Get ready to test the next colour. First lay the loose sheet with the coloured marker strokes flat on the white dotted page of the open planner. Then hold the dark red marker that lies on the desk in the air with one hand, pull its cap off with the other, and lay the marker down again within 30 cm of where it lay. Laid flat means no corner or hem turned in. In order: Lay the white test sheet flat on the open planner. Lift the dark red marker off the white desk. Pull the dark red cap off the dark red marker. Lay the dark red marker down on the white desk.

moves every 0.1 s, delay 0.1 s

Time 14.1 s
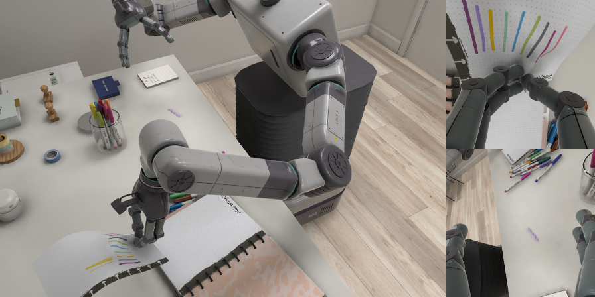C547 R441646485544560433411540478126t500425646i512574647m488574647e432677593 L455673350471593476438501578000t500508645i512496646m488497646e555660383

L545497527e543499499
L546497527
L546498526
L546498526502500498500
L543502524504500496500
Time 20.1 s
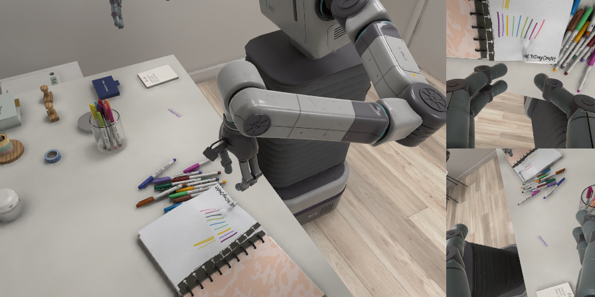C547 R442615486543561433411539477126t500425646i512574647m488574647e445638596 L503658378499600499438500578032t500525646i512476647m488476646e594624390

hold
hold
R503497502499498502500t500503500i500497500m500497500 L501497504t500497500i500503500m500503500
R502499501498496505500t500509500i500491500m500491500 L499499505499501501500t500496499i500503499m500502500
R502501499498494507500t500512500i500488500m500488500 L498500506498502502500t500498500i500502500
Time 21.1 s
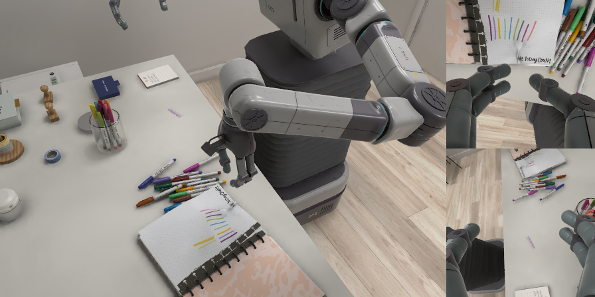C547 R443618483543564436411520460097t500441646i512555647m488555647e444639593 L501660381495600495441501581021t500519644i512481646m488480646e596624390

R503503497495489513500t500507500i500489500m500489500 L495503513497504504500
R503503496495488513500t500508500i500488500m500488500 L495503514496505505500
R503503496495488512500t500509500i500488500m500488500 L495502515495505505500
R503503497495488513500t500509500i500488500m500488500 L494503515495505505500
R502503497495489513500t500509500i500488500m500488500 L493504515495504505500
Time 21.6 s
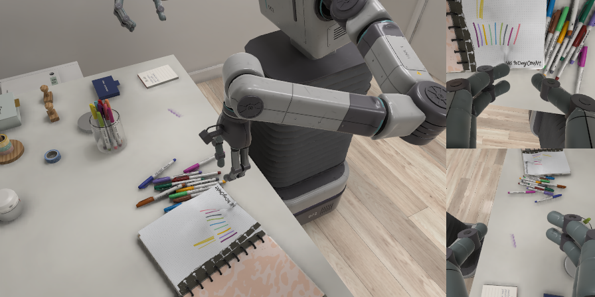C547 R444621481541568440420494440070t500451646i512538647m488538647e444639589 L498663388486598489448503585026t500522646i512479647m488480646e598623391

R503503497494489513500t500509500i500488500m500488500 L493504516495504505500
R503503497495488512500t500511500i500495500m500495500 L494504516496505505500
R503504497495488512500t500512500i500494500m500494500 L494504516496505505500
R503503496495489513500t500512500 L494504515495505505500
R503504497495488513500t500506500i500499500m500499500 L494504515495505505500
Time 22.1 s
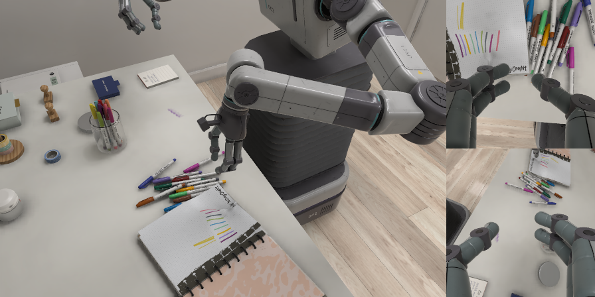C547 R445623478538572441440471426041t500466646i512525647m488525647e444639587 L493666395476595482455506589026t500522646i512479647m488480646e599624391

R503503497495488513500t500509498i500491498m500491498 L494503515496504505500
R503504497495488513500t500503500i500499500m500499500 L494504515495505505500
R503503497494489513500t500504499i500497499m500497499 L494504516495505505500
R503503497494489513500t500512497i500493498m500493498 L494504516495505505500
R503504497495488512500t500502500i500502500m500502500 L494503515496504505500
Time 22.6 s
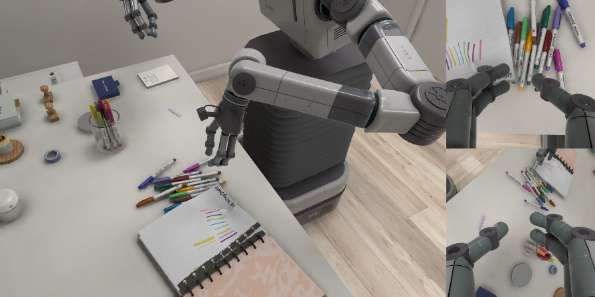C547 R446626476532575442467451419026t500476645i512519646m488519646e444640586 L489669403466591476462510592026t500522646i512479647m488480646e600625391

R503503497495488512500t500499501 L494504514496504505500
R503503497495488513500 L495504513496504504500
R503503497495489513500 L495503512496504503500
R503503496495489513500 L496502511497504503500
R503504497495489512500 L497501510497503503500
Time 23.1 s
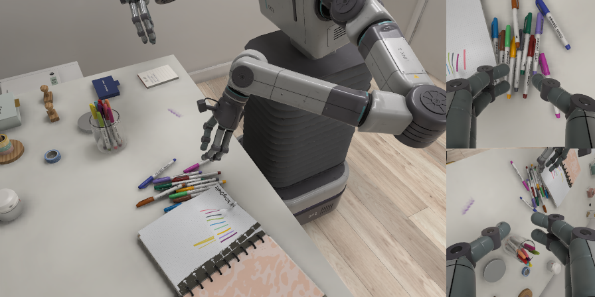C547 R447629473527577442498440420025t500479645i512521646m488521646e445640585 L486672410457586472469515594026t500522646i512479647m488480646e598627392

R503503498495489511500 L497501509497502503500
R502502498496491509500 L497501507498502503500
R502501498497493507500 L498501506498502502500
R502501499498495506500 L499500505
L499499504499501501500
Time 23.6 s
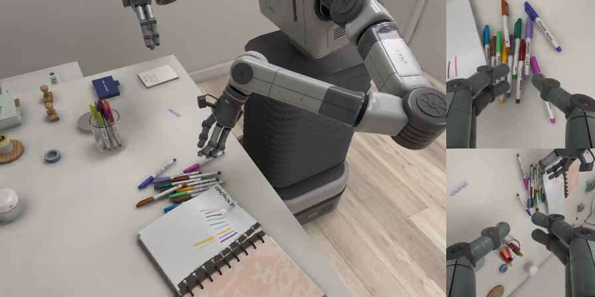C547 R448631471524577440524436427025t500478645i512521646m488521646e445641585 L484673413452582470472518594026t500522646i512479647m488480646e598628392

hold
hold
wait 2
R501498502 L500499500
R501497503 L500499499
hold
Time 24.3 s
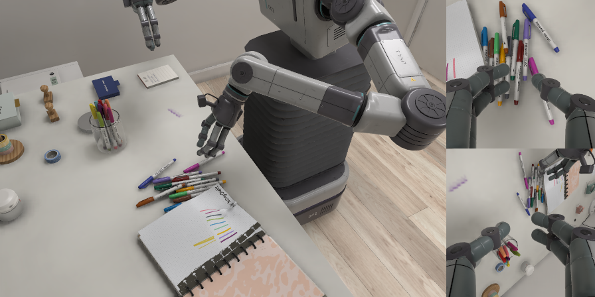C547 R448632471523577440527436428025t500478645i512521646m488521646e445641585 L483674414451582470473518595026t500522646i512479647m488480646e598629392

hold
hold
L501500501502500498500t500495500i500505500m500504501
L502502500503500495500
L502504499504500493500i500505500m500505500
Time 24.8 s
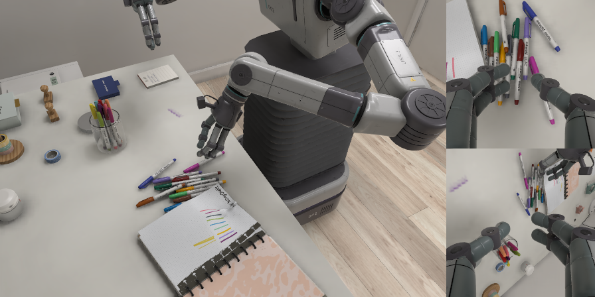C547 R449631471522577440527436428025t500478645i512521646m488521646e445641585 L484674413452583472473517595022t500520646i512481647m488481647e598629392

L503505499505500491500t500496499i500503499m500503499
L503507499507500489500t500499500i500501500
L504509498508499487500
L504510497509499486500
L504510497509500485500
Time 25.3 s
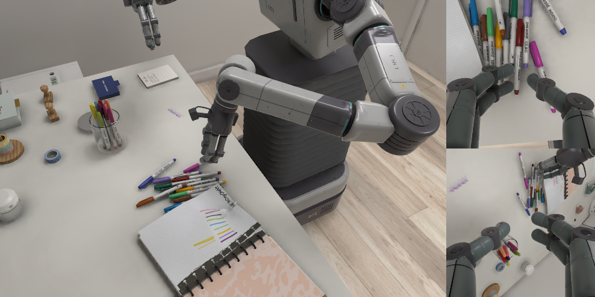C547 R448631471522577440527436428025t500478645i512521646m488521646e445641585 L486679412471594482475510596015t500516645i512484647m488485646e592633392

L504510498508500486500
L504510498507500487500
L504512498507500487500
L503515499507500489500
L502515499504500493500
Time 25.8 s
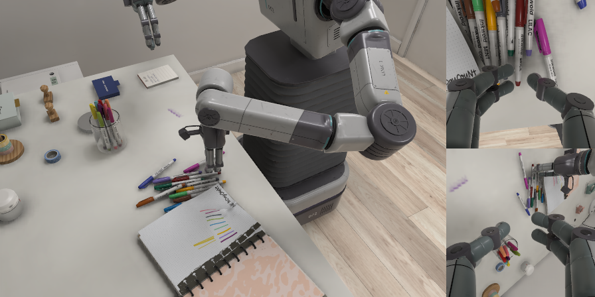C547 R448631471522577440527436428025t500478645i512521646m488521646e445641585 L488686411496600498477501597015t500517646i512484647m488485646e583639393

L502513500
L501511501500500499500
L501509501
hold
hold
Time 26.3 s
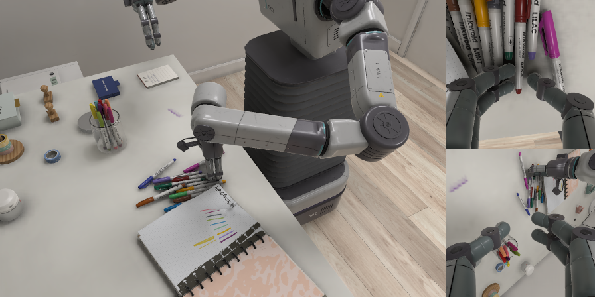C547 R449631471522577440527436428025t500478645i512521646m488521646e445641585 L488693411500600500477500597014t500517646i512486646m488485646e581642394

L500500501m500500501
Li500498501
hold
Li500497501
Lt500497500i500502500m500503500
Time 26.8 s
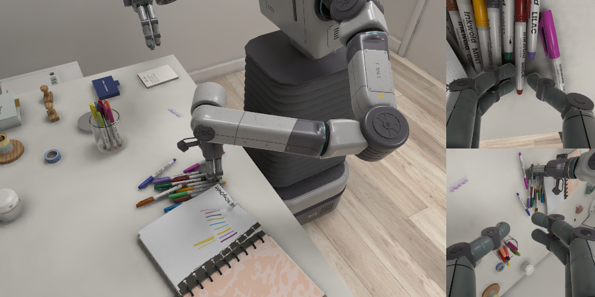C547 R448631471523577440527436428025t500478645i512521646m488521646e445641585 L488693411500600500477500597014t500516645i512486646m488485647e581642394

Lt500495500i500504500m500505500
L501501500m500505500
Lt500495500i500505500m500505500
Lt500501500i500499500m500505500
Lt500501500m500505500
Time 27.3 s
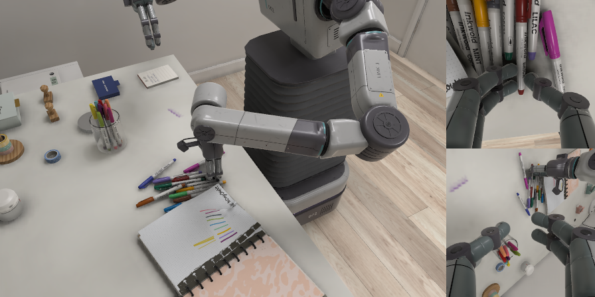C547 R448631471523577440527436428025t500478645i512521646m488521646e445641585 L488693411500600500477500597006t500512646i512489647m488490647e581642394

Lt500497499i500503499m500502499
Lt500492497i500505498m500503498
hold
Li500504499
Lt500495498
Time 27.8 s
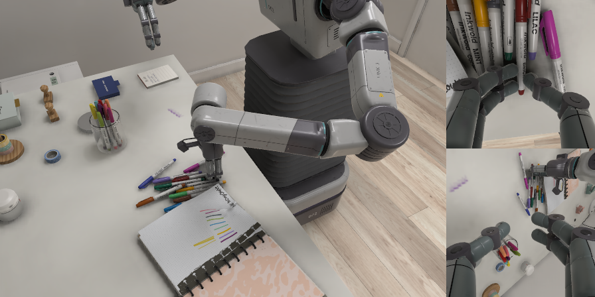C547 R448631471523577440527436428025t500478645i512521646m488521646e445641585 L488693411500600500477500597004t500511645i512489646m488491646e581642394

hold
hold
hold
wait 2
L502501501
L507501503
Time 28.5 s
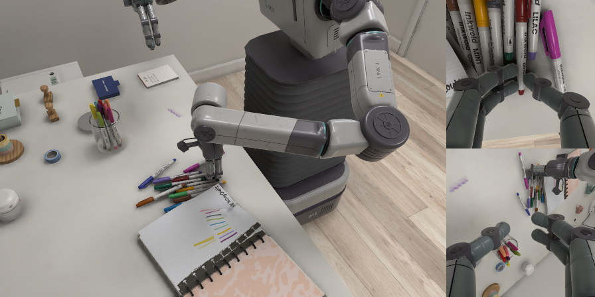C547 R448631471522577440527436428025t500478645i512521646m488521646e445641585 L488693411500600500477500597004t500512645i512489646m488491646e581642394

L514501504
L521501506
L526501507
L529501508
L531501508
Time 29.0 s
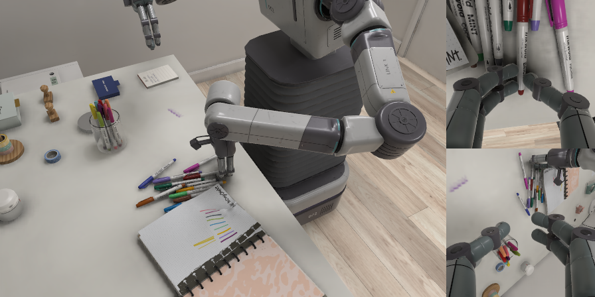C547 R449631471523577440527436428025t500478645i512521646m488521646e445641585 L497693413500600500477500597004t500511645i512490646m488491646e588638393

L531501508
L530501508
L528501508
L525501507
L520501506
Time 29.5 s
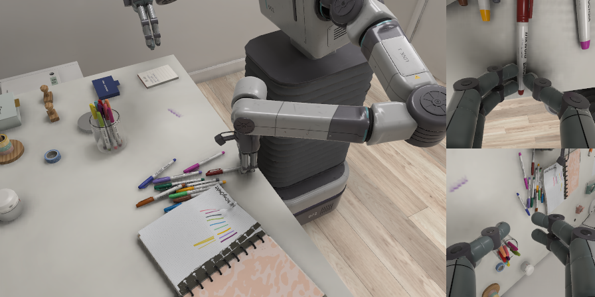C547 R448631471523577440527436428025t500478645i512521646m488521646e445641585 L512693417500600500477500597004t500511645i512490646m488491646e602627393

L514501505
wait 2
L502501501
Lt500498499i500502499m500502499
L502500501t500501500i500499500m500499500
hold
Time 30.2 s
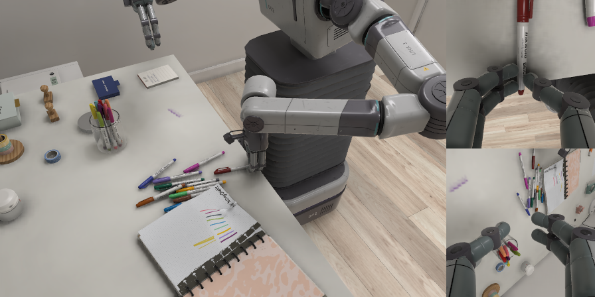C547 R448631471523577440527436428025t500478645i512521646m488521646e445641585 L517693418500600500477500597004t500512645i512490646m488491646e607622393

L502499501t500502500i500498500m500498500
Lt500502500i500497500m500497500
L500499501t500503500i500496500m500496500
L496498500t500504500i500496500
L491498499
